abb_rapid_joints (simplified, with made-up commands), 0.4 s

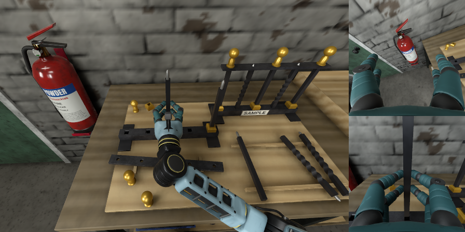R joints 17 8 -56 113 122 66 -27, 526 2 176, 100 0 -1, 0 -100 0, 8, tips 19 -11 130, 19 13 131, -19 12 131, -19 -12 130. L joints -3 78 67 119 -96 97 -94, 396 459 461, 86 6 -51, -14 -93 -35, 112, tips 19 66 131, 19 -66 131, -19 -66 131, -19 66 131. Torso joints 761. Base. Head -3 46. Camera 133 -1 548, 69 -3 -72, -4 -100 0
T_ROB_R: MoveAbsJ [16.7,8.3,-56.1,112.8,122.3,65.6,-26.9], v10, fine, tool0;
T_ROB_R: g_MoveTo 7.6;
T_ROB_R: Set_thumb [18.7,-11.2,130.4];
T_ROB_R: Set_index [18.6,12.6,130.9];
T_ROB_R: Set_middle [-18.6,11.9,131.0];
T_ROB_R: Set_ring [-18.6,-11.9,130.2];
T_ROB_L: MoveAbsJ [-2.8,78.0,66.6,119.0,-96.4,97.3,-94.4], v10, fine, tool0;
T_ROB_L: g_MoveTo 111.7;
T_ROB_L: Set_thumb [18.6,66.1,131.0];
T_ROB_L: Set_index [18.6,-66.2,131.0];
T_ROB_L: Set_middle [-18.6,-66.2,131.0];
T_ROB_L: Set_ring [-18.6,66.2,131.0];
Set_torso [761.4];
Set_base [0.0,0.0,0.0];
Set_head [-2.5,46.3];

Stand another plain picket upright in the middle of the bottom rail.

T_ROB_R: MoveAbsJ [15.6,8.9,-56.8,111.3,120.8,64.9,-24.9], v40, fine, tool0;
T_ROB_R: g_MoveTo 0.0;
T_ROB_R: Set_thumb [18.7,4.2,124.0];
T_ROB_R: Set_index [18.6,-14.9,115.5];
T_ROB_R: Set_middle [-18.6,-15.0,115.5];
T_ROB_R: Set_ring [-18.6,12.5,116.8];
Set_base [0.1,0.0,0.0];
